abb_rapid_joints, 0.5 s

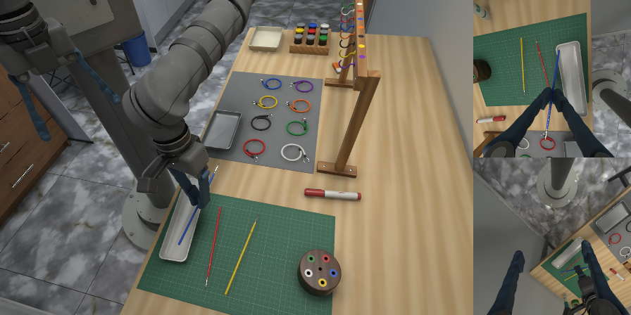R joints 94 37 -75 121 -124 129 -142, 400 -115 278, 0 0 -100, -5 100 0, 124. L joints 88 10 -99 77 -126 94 -30, 601 -10 101, 16 1 -99, -93 -34 -15, 3. Camera 909 -111 614, -52 35 -78, 63 78 -7
T_ROB_R: MoveAbsJ [94.4,36.6,-75.0,121.4,-124.1,129.3,-142.4], vmax, fine, tool0;
T_ROB_R: g_MoveTo 124.0;
T_ROB_L: MoveAbsJ [88.4,10.4,-98.6,77.4,-126.3,93.5,-29.6], vmax, fine, tool0;
T_ROB_L: g_MoveTo 3.3;

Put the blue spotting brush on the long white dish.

T_ROB_L: MoveAbsJ [78.5,17.8,-91.2,90.4,-132.9,85.4,-1.9], vmax, fine, tool0;
T_ROB_L: g_MoveTo 0.0;
